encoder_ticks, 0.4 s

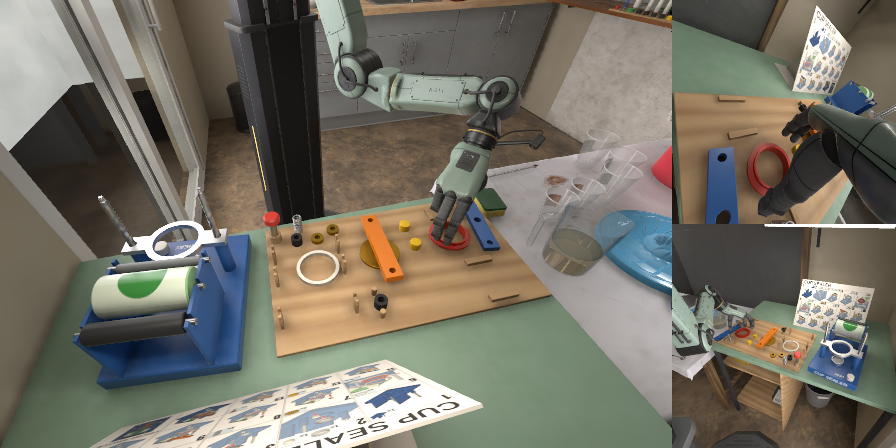R joints -14 16 83 -38 -98 84, 607 3 845, 0 -1 -100, 24 -97 1, 105, tips 20 -6 149, 31 118 150, 8 118 150, -13 48 80. Torso joints 720. Camera 851 -519 1328, -57 44 -69, 62 79 -1
1888,2235,2991,1617,936,3008,105,20,-6,149,31,118,150,8,118,150,-13,48,80,720

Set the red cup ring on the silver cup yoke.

1897,2230,2956,1628,973,3027,105,20,-6,149,31,117,150,8,119,150,-13,48,80,720
